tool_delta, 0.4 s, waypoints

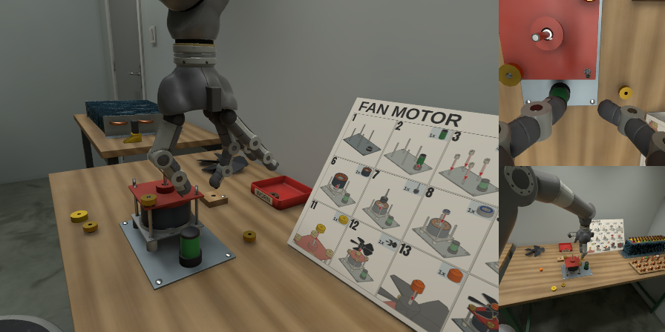R -71 179 436, 3 100 3, 83 -4 55, 33, tips 0 -30 176, 30 125 157, 0 27 178, -30 125 157. Camera 1111, 2 33 94, 100 -5 0

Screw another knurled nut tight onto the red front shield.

R487542525500502434499t500500500i500500500m500500500r500500500
